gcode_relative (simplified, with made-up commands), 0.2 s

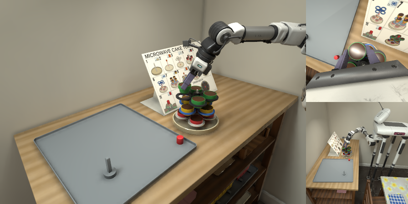R 670 44 180, 42 28 -86, 55 -83 0, 51. Base. Camera 179 615 482, 69 -56 -46, -65 -76 -4

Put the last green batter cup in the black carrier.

G91 G1 X0.1 Y-0.1 Z-11.3 A0.0 B0.0 C0.0 S46.7
